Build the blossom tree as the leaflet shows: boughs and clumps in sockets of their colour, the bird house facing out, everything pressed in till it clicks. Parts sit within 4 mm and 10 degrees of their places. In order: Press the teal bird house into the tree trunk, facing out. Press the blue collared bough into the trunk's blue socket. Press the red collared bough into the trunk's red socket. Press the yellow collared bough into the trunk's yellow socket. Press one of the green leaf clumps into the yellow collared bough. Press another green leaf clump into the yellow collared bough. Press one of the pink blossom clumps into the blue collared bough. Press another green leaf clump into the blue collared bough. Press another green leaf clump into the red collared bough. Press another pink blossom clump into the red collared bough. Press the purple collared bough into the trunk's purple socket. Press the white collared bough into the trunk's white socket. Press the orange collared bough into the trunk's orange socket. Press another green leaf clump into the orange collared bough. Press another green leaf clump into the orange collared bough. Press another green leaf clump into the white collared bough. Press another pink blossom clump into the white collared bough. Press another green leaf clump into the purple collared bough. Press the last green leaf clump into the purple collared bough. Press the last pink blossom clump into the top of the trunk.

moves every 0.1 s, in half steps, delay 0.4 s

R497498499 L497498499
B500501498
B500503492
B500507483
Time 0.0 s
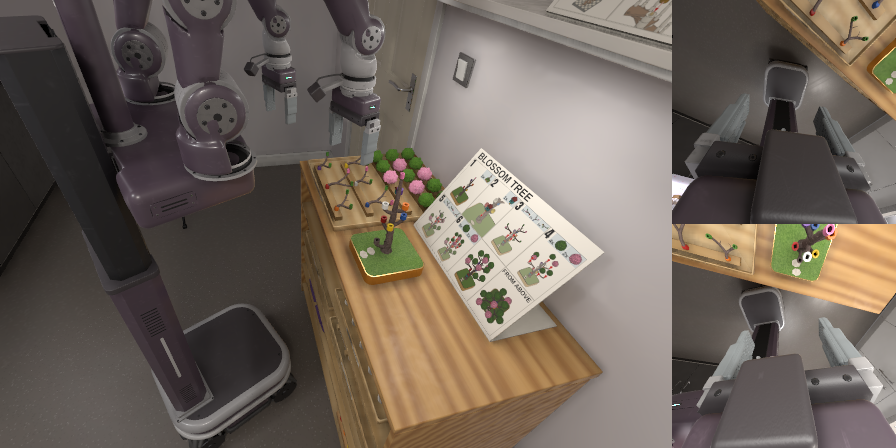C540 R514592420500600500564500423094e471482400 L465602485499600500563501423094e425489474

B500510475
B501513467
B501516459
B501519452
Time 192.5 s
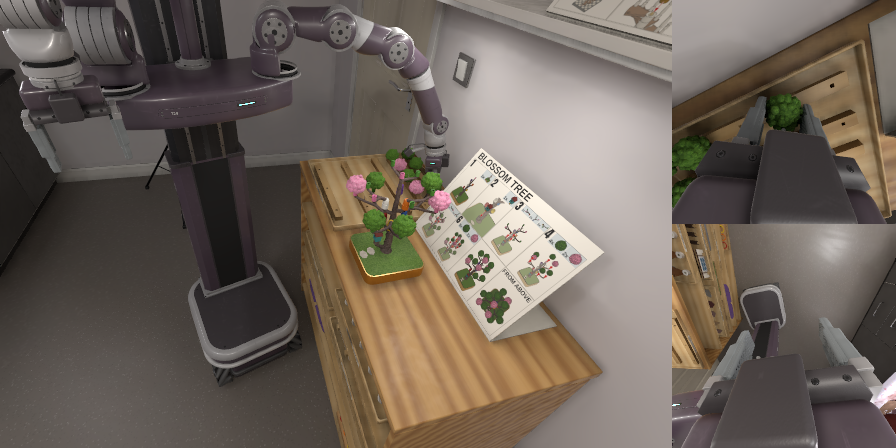C540 R401582379500600500414500449094e387473425 L595666505520598493465500406049e542552503

L457436425500534500500
L456436428501536502500
L456436432499536503500
L457438434498536501500
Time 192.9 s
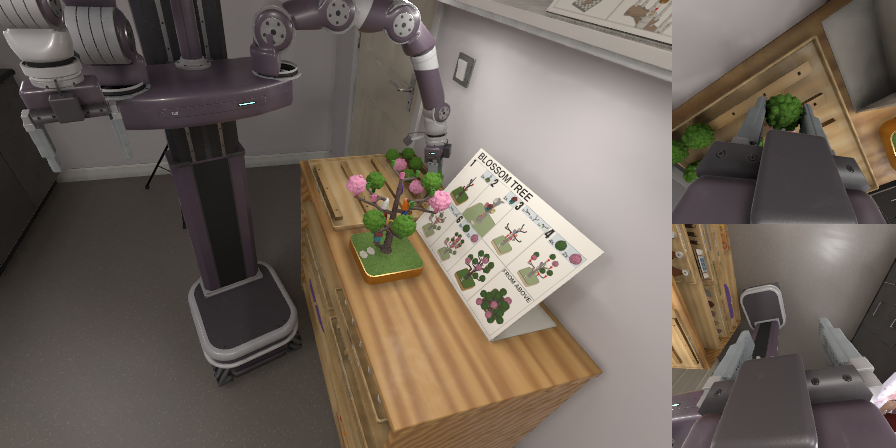C540 R400582379500600500414500449094e387473425 L589652492520598491451501413049e540533495

L457438434500536500500
L456438437500536500500
L457438439500536500500
L459438438501536502500
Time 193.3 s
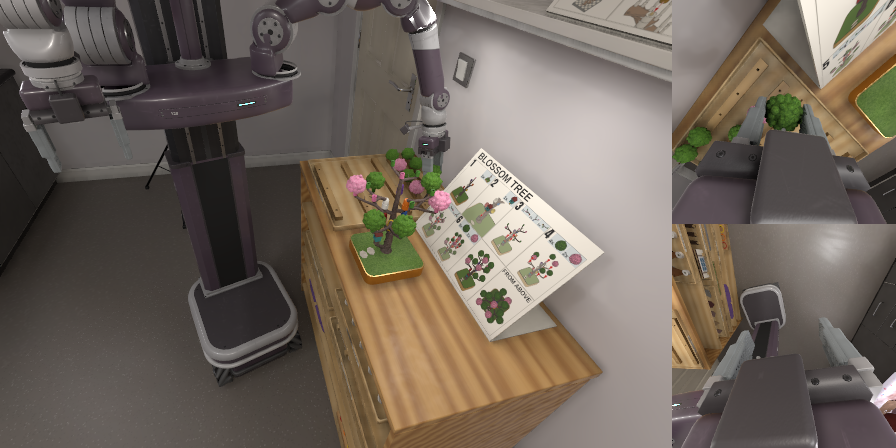C540 R400582379500600500414500449094e388473425 L580638477517598486430502429049e534519487

L460438440499536503500
L460438440498536501500
L459438438498536501500
L458438436501536502500
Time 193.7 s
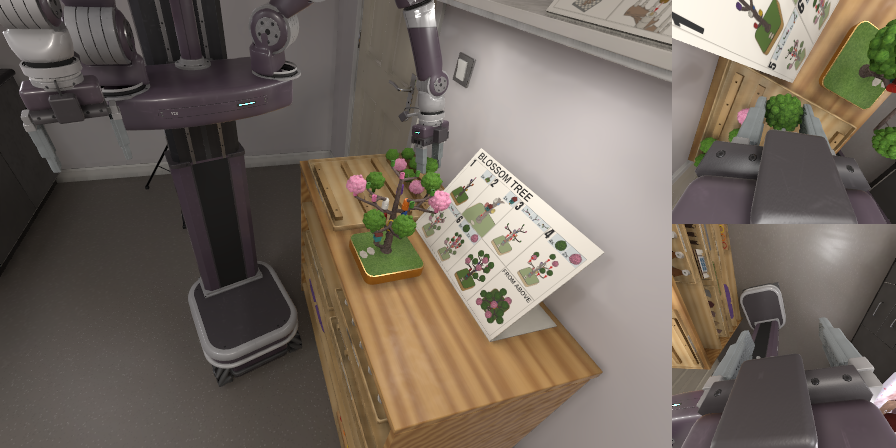C540 R400582379500600500414500449094e387473425 L571624463513598483413503451049e527507479

L461438434501536502500
L462440432499536503500
L462440425499538503500
L465446419499536503500
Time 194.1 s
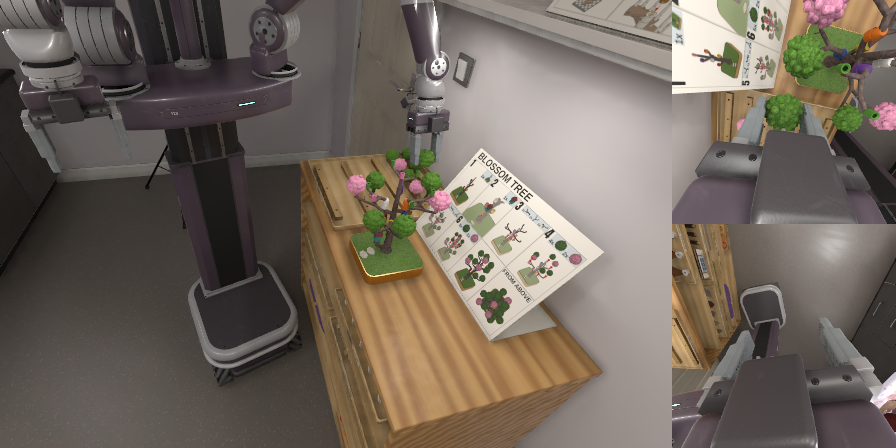C540 R400582379500600500414500449094e387473425 L562611450508598480403503476049e518497474

L471458412499534503500
L474472406499534503500
L482492407499532503500
L489508417498528501500
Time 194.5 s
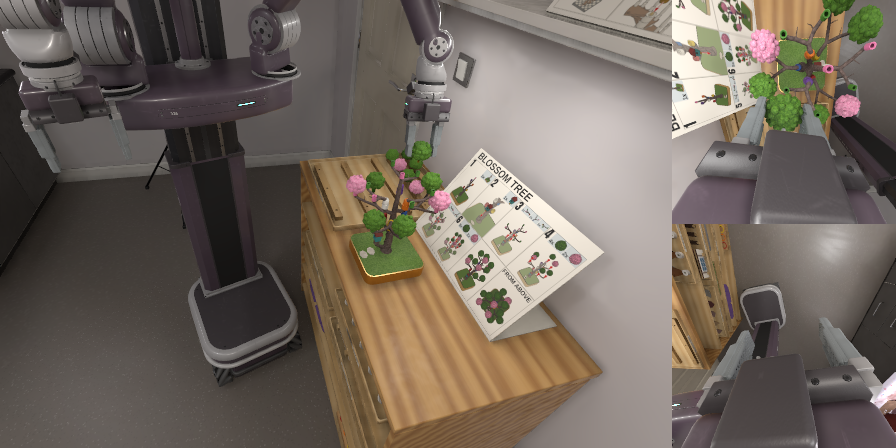C540 R400582378500600500414500449094e387473425 L554599434501598480400502503049e510491467

L490512438497520499500
L490508461497512499500
L491502482
L496498495
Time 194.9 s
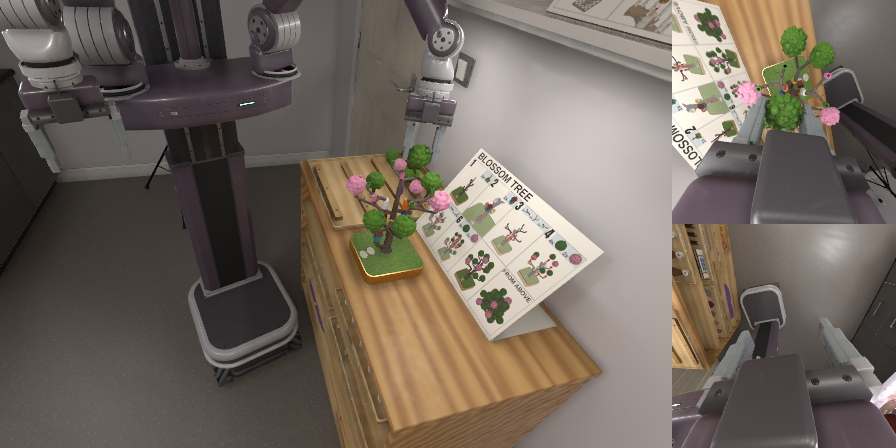C540 R400582378500600500414500449094e387473425 L550594416495598481403500525049e509494459

hold
L498498501500502500500
hold
hold
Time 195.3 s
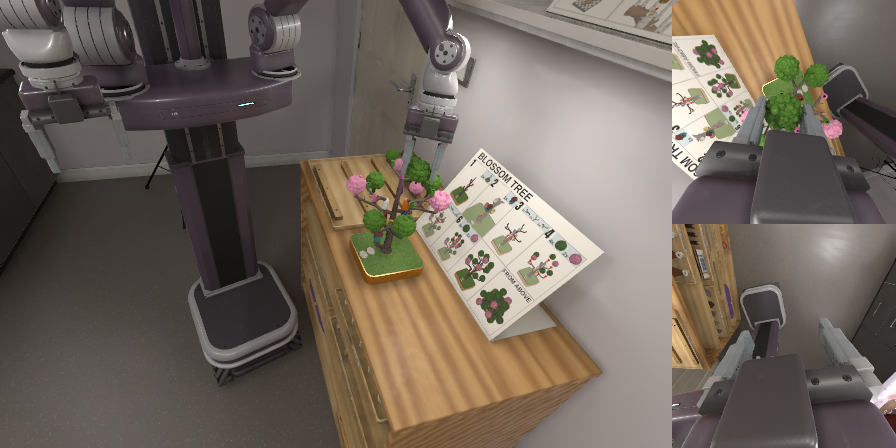C540 R400582378500600500414500449094e387473425 L548597406493598481406500535049e510498454

L499498503
L499498503
hold
hold
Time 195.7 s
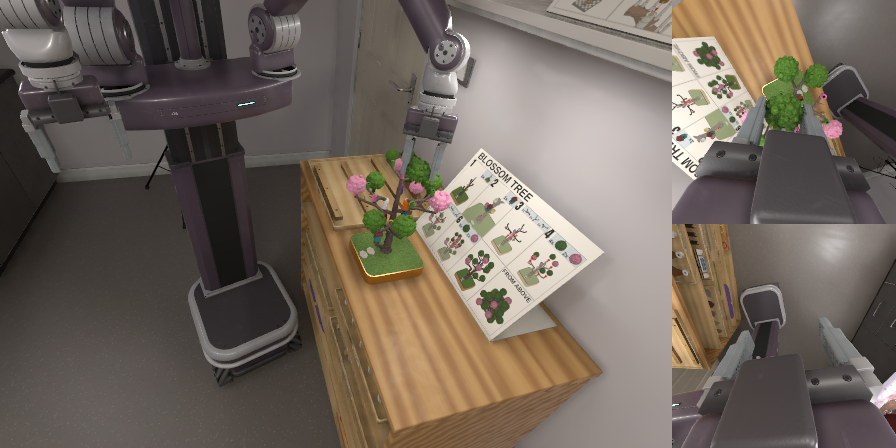C540 R400582378500600500414500449094e387473425 L548597406493598481407500536049e510498454

hold
L501516497
L501534493501498502500
L499538494
L499536498
L498532501
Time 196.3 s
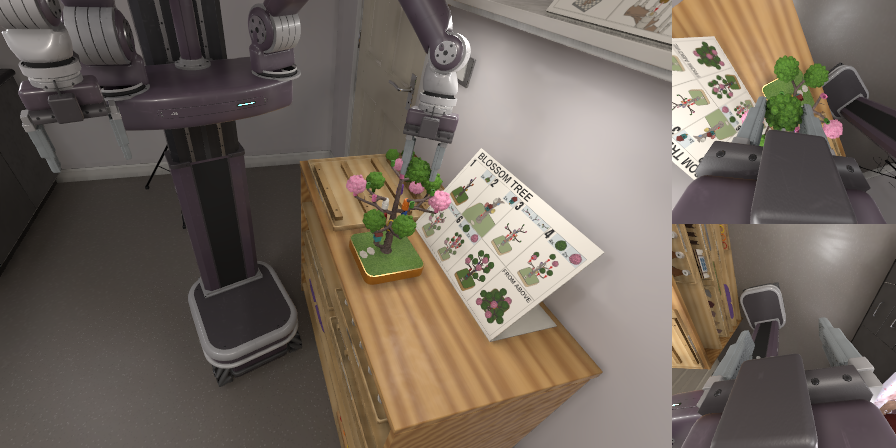C540 R400582378500600500414500449094e387473425 L548597406493598481407500536049e511499453

L499524503
L499520503
L499520503
L499522503
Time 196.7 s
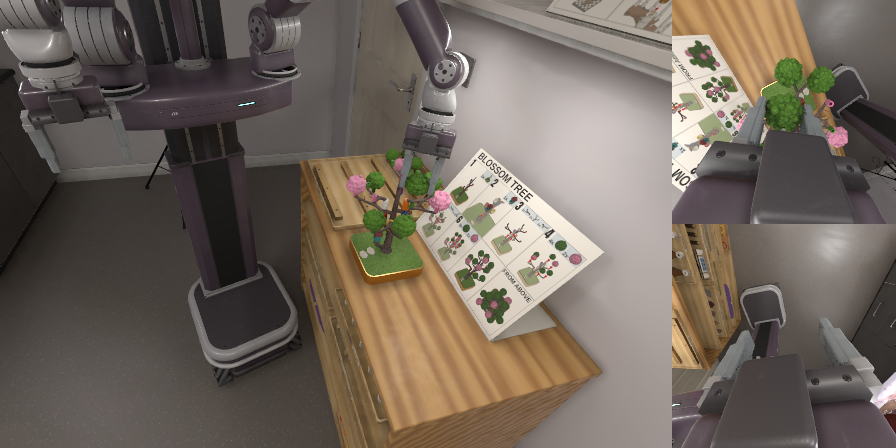C540 R400582378500600500414500449094e387473425 L548606405492598481406499535049e513504450

L499518503
L499518503
L499518503503500501500
hold
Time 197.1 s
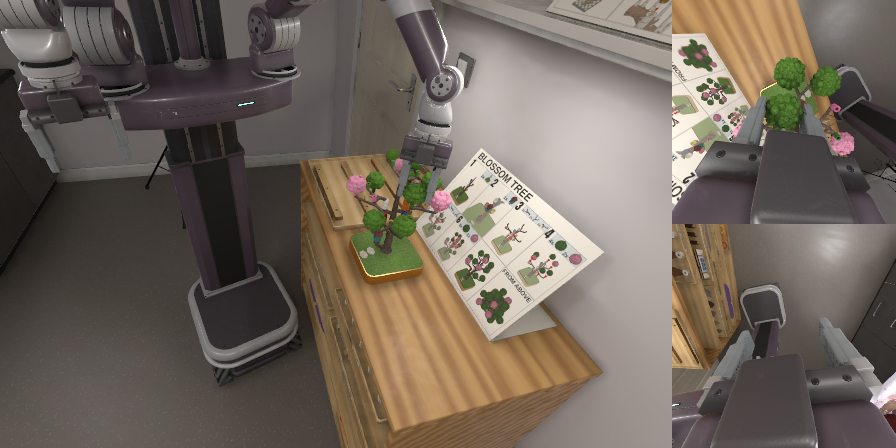C540 R400582378500600500414500449094e387473425 L548610405492598481406499535049e514507450

hold
L499506503
L498496501
L498494501
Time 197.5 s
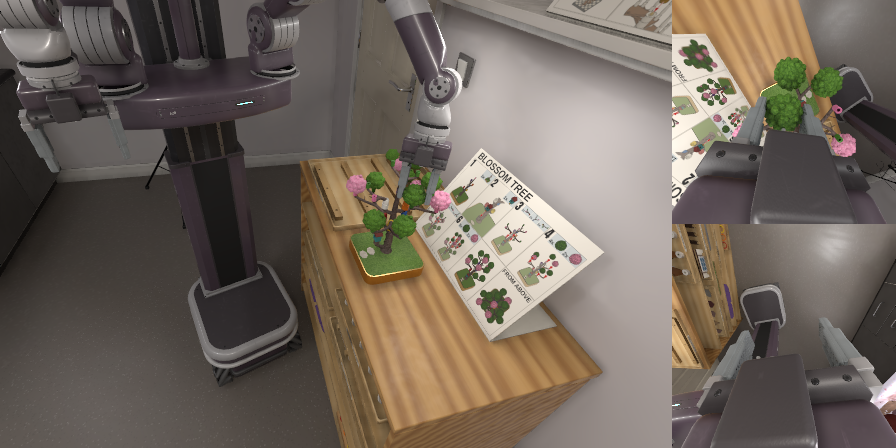C540 R399582379500600500414500449094e388473425 L548611405493598480406500535049e514507449

hold
hold
L497494504501502502515
hold
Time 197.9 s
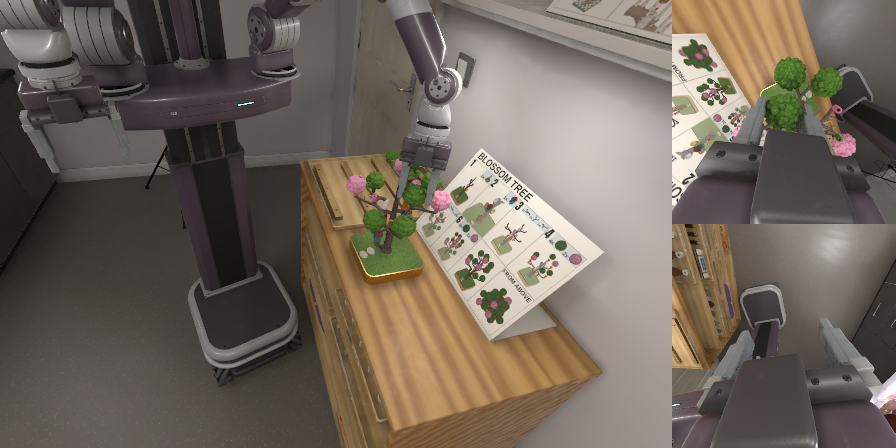C540 R400582378500600500414500449094e387473425 L548611405493598481406500535049e514507449

L498496501
hold
L499494503
L499478507
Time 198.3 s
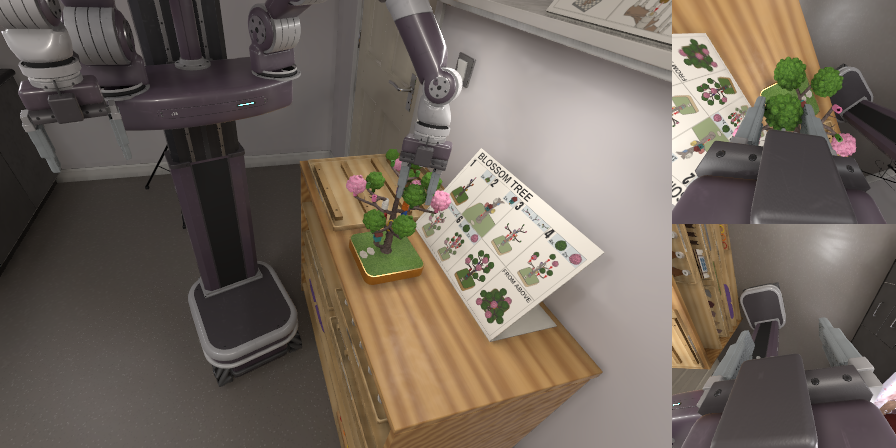C540 R400582378500600500414500449094e387473425 L548610405493598481406500535064e514506450

L501460515500498500500
L503450543500492500500
L503450574499486498500
L504466596501482497500
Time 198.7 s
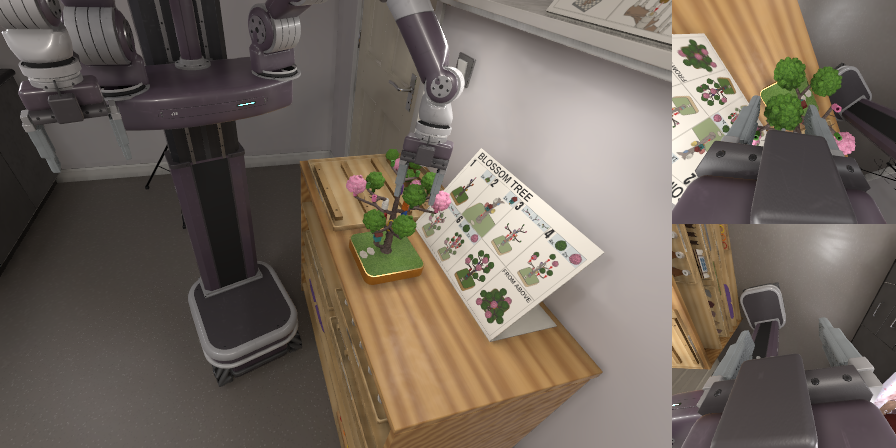C540 R400582378500600500414500449094e387473425 L549609405492598481407499536064e513505450

L502486606501480497500
L503502607500478496500
L503512607500478496500
L501518608500476496500
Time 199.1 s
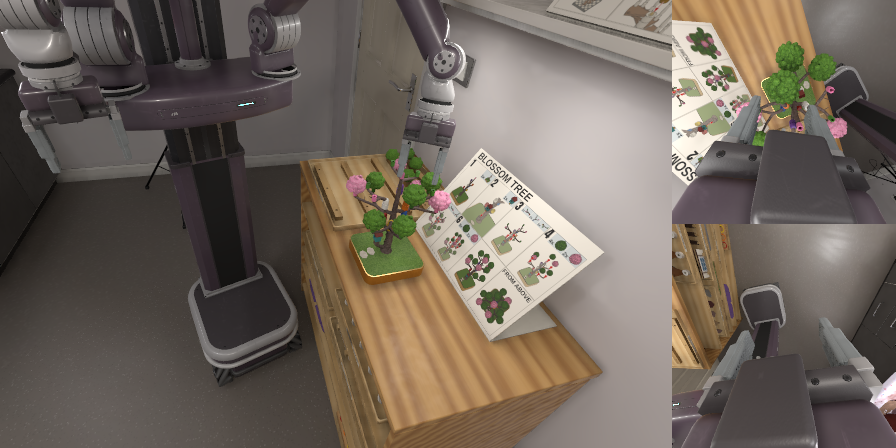C540 R400582378500600500414500449094e387473425 L550599416495598480404501528064e511495460

Re500502500 L499522609499474494500e507486550
L501526608499472494500
L501530608499470494500
L500532605499472494500
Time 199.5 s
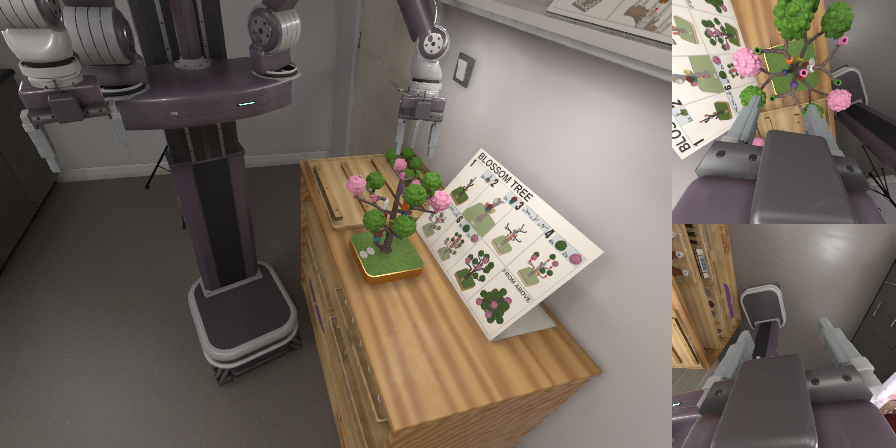C540 R400582378500600500414500449094e387473425 L551600440501598478401504512064e510490473

L500534606499470494500
L500538605498468496500
L500540605499468498500
L501542604499468498500
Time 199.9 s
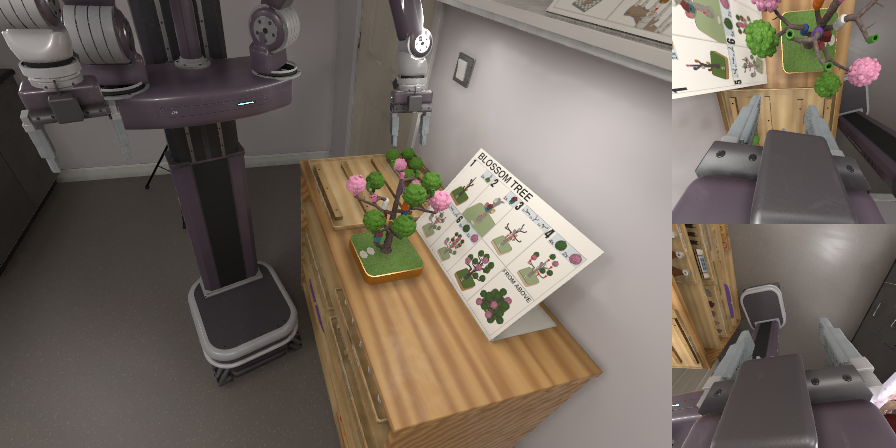C540 R400582379500600500414500449094e387473425 L552606463510597477401508490064e511490485

L501542604498468501500
L502544601499468503500
L504546600499468503500
L509548600500466504500
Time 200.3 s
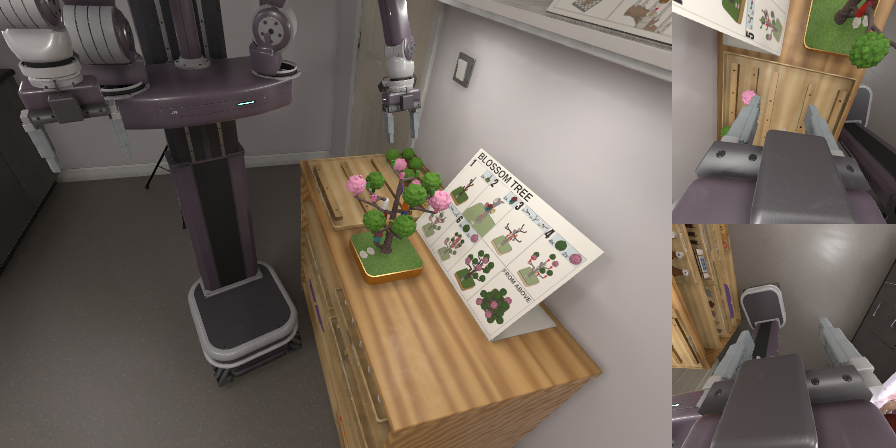C540 R400582379500600500414500449094e387473425 L553614485518596478406510467064e512497498

L510550599499466507500
L516552597501468506500
L521554594501466506500
L529556588501466506500
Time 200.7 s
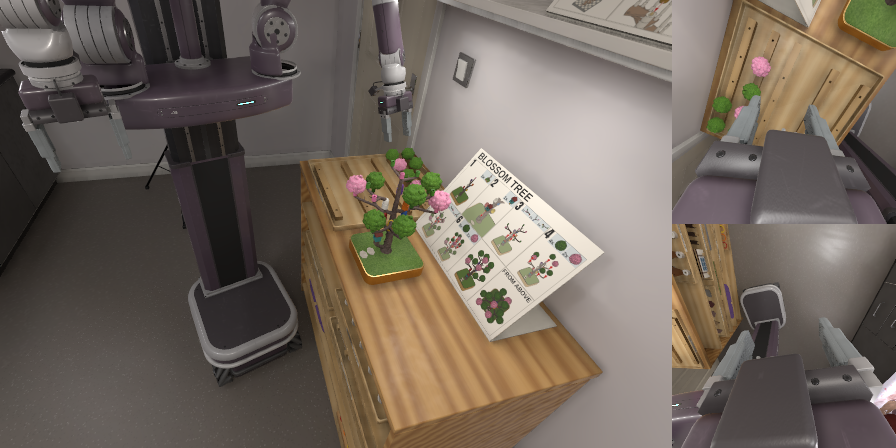C540 R400582379500600500414500449094e387473425 L554623504521596480415507448064e514504508

L537558582501468506500
L551560569502468504500
L564560554504468503500
L573556531504470503500
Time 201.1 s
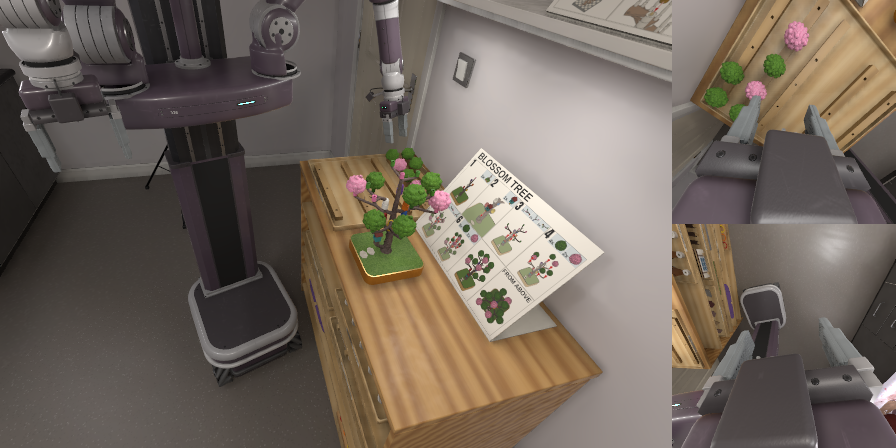C540 R400582379500600500414500449094e387473425 L559636528520597484433502426064e523519525

L576550514501474502500
L563536501502480499500
L545524496501486497500
L524512495501492497500
